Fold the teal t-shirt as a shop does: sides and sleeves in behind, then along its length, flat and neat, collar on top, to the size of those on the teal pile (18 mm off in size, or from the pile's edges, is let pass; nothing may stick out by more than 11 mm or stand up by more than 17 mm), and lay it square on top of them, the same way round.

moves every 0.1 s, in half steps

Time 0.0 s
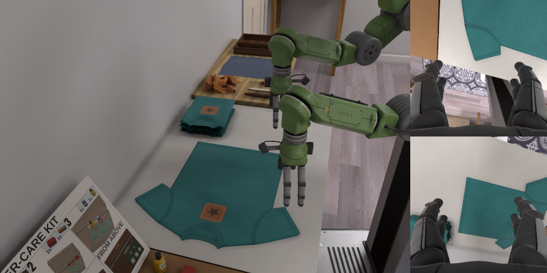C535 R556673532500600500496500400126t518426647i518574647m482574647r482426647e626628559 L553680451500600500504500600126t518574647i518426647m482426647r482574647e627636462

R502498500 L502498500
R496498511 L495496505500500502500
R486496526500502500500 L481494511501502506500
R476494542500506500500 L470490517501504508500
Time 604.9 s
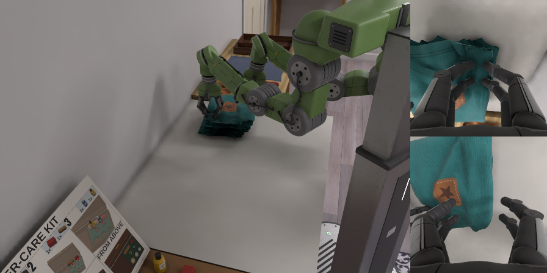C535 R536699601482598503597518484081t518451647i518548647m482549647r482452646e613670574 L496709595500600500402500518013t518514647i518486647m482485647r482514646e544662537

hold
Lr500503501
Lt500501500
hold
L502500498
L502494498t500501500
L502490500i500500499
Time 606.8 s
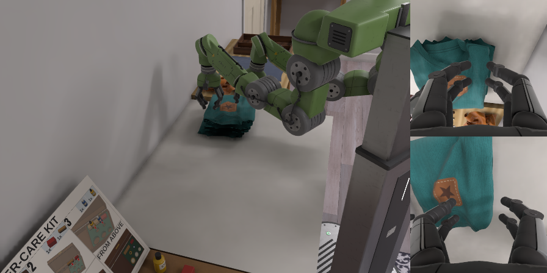C535 R536699601482598503597518484081t518451647i518548647m482549647r482452646e613670574 L495697594500600500402500518028t518522646i518478646m482478647r482522646e544654537

L499484494
L501486494t500505500i500495500m500495500r500505500
L501490496
hold
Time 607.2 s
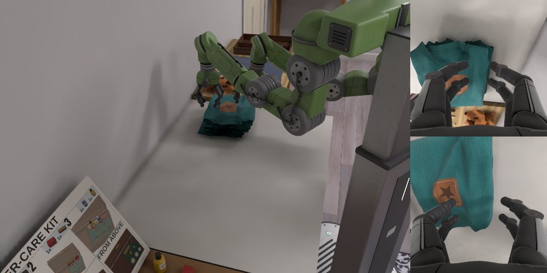C535 R536699601482598503597518484081t518451647i518548647m482549647r482452646e613670574 L495695593500600500402500518038t518527647i518473646m482473647r482527646e543653536

hold
hold
L503498493t500503500i500497500m500497500r500503500
L504498485502500500500
L505498479t500505500i500494500m500494500r500505500
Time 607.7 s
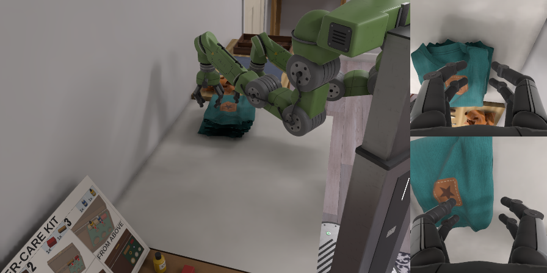C535 R536699601482598503597518484081t518451647i518548647m482549647r482452646e613670574 L495694592500600501402500517044t518530647i518471646m482471647r482530647e544653535

L505498479502500500500t500502500i500497500m500497500r500503500
L505500477504500499500t500505500i500494500m500494500r500506500
L504502475504500499500t500502500i500497500m500497500r500503500
L504502473504500499500t500506500i500494500m500494500r500506500
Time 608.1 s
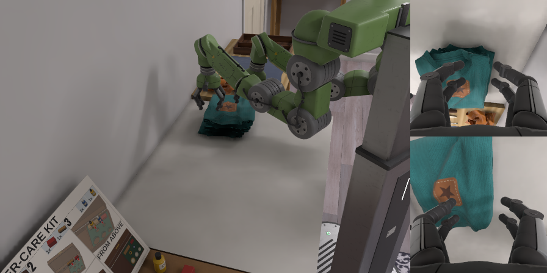C535 R536699601482598503597518484081t518451647i518548647m482549647r482452646e613670574 L496695587500600503402500517053t518535647i518465646m482466647r482534647e546655531

L504502473504500499500t500502500i500498500m500497500r500503500
L506502473504500499500t500506500i500494500m500494500r500507500
L508504472504500499500t500502500i500498500m500498500r500503500
Re498498500 L508504472506500499500t500507500i500493500m500493500r500507500e509520478
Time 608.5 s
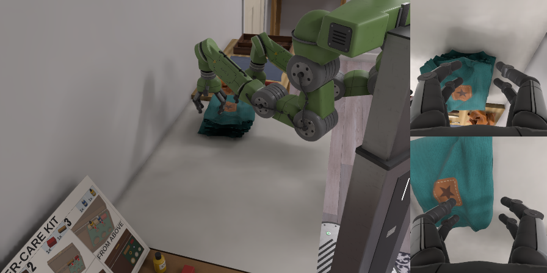C535 R536699601482598503597518484081t518451647i518548647m482549647r482452646e613670574 L496696581501600507402500517063t518539647i518461646m482461647r482540647e548657526

Re500496500 L508506471506500497500t500502500i500497500m500498500r500502500e509524480
L510508470506500497500t500507500i500493500m500493500r500507500
L510510472506498499500t500502500i500497500m500498500r500502500
L510514472506500499500t500507500i500493500m500493500r500507500
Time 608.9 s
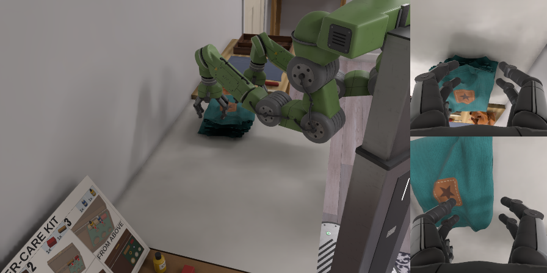C535 R536699601482598503597518484081t518451647i518548647m482549647r482452646e613669574 L498698575502599512401500517074t518545647i518455646m482456647r482545647e552662520

L512518472508500499500t500502500i500498500m500497500r500502500
L512522474508500499500t500507500i500493500m500492500r500507500
L512526474508500499500t500502500i500498500m500497500r500502500
L513526476508500499500t500507500i500493500m500493500r500507500
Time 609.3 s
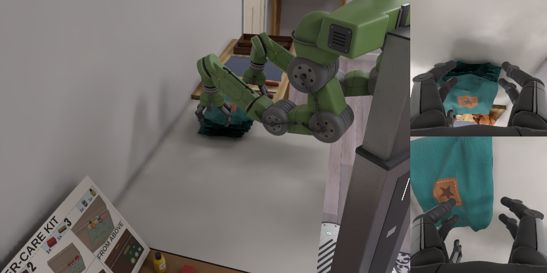C535 R536699601482598503597518484081t518451647i518548647m482549647r482452646e613669574 L500703569503598518401500517084t518550647i518450646m482450647r482550647e556667514

L513526480508500499500t500501500i500498500m500499500r500502500
L516522485508500499500t500506500i500493500m500494500r500507500
L517520489506500497500t500501500i500499500m500499500r500501500
L517518491506500497500t500506500i500494500m500494500r500506500
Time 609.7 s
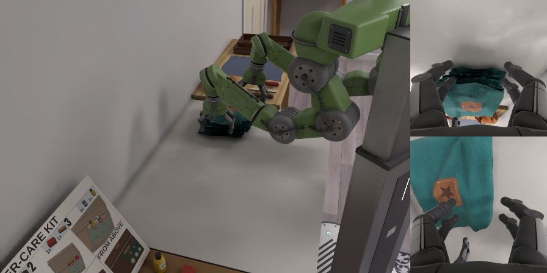C535 R536699601482598503597518484081t518451647i518548647m482549647r482452646e613669574 L503708566504597524401500517094t518555647i518445647m482445647r482555647e561671510

L515516494506500499500t500501500i500499500m500499500r500501500
L515514494506500499500t500506500i500493500m500493500r500507500
L515514494506500499500t500501500i500499500m500498500r500501500
L513514494t500506500i500493500m500493500r500506500
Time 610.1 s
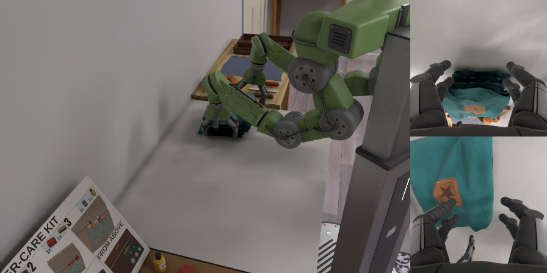C535 R536699601482598503597518484081t518451647i518548647m482549647r482452646e613669574 L506712565505596528401500517102t518559647i518441647m482441647r482559647e564674507

L514512496504500499500t500501500i500499500m500499500r500501500
L514510496506500499500t500507500i500493500m500494500r500507500
L512508496t500502500i500498500m500499500r500502500
L512510496504500499500t500507500i500493500m500493500r500507500
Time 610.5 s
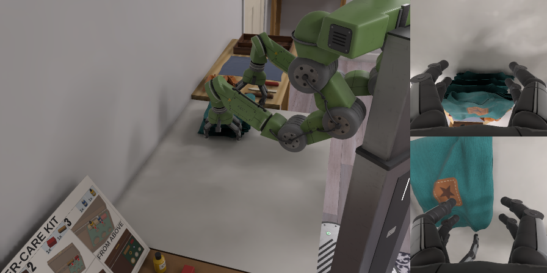C535 R536699601482598503597518484081t518451647i518548647m482549647r482452646e613669574 L508714564505595531401500517113t518565647i518436647m482436647r482564647e567676505

L510508497t500501500i500499500m500498500r500502500
L510506497502500500500t500506500i500494500m500493500r500507500
L508504497502500500500t500507500i500493500m500493500r500507500
Le502516498
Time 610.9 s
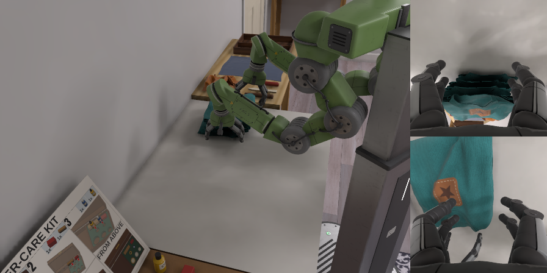C535 R536699601482598503597518484081t518451647i518548647m482549647r482452646e613669574 L510716564506594533401500517125t518571647i518429647m482429647r482571647e569677504

L504500499
hold
hold
R496496501500500498500
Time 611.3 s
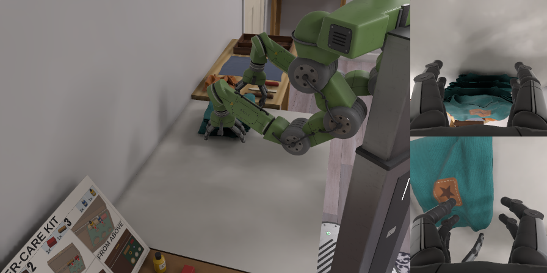C535 R536699601482598503597518484081t518451647i518548647m482549647r482452646e613669574 L510716564506594533401500517126t518574647i518426647m482426647r482574647e569678504

R490494503499500496500
R487494506499500496500
R485494508499500496500
R481494509499500494500
